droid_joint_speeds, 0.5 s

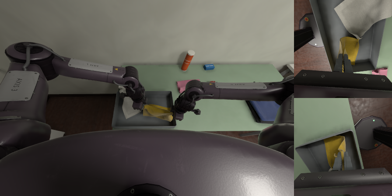R joints 77 52 -111 123 -64 -26 78, 329 -181 221, 6 2 -100, -98 21 -5, 5. L joints 87 25 -112 110 -61 -11 71, 376 32 252, 3 -13 -99, 98 -20 5, 3. Torso joints 939. Base. Head 0 62. Camera 121 -1 850, 47 0 -88, 0 -100 0

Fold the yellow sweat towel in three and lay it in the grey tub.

[0.01, -0.05, -0.05, -0.04, 0.07, 0.00, -0.07, 0.99, 0.00, 0.12, -0.01, 0.05, 0.03, 0.01, -0.03, 1.00, 0.001, 0.000, 0.000, 0.000, 0.00, 0.00]
